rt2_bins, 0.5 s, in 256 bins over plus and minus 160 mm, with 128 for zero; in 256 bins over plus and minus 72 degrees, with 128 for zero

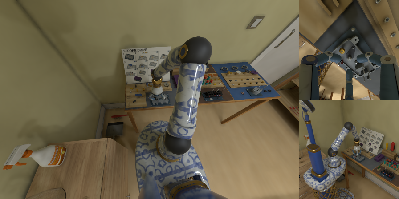R 441 -40 30, -8 -3 -100, 20 -98 2, 41, tips 0 -29 133, 24 14 132, -24 14 132. Base. Head -14 57. Camera 7 134 729, 52 -13 -84, -25 -97 0

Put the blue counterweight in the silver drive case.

0 166 189 134 146 135 199 169 128 128 128 128 128 128 128 128 128 128 128 128 128 128
